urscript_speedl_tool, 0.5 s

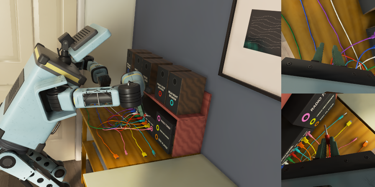R 65 584 1337, 36 93 -8, -22 0 -98, 11. L -177 683 1674, 7 93 37, 99 0 -17, 25. Base. Camera 1537, 3 33 94, 100 -9 0

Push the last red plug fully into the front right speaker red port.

speedl(in_tool([0.034, -0.082, -0.089, 0.24, 0.01, -0.61]), a=5) # right
rq_move(254) # right
speedl(in_tool([0.092, -0.198, 0.040, 0.26, -0.01, -0.67]), a=5) # left
rq_move(196) # left
set_base([0.000, 0.000, 0.000])
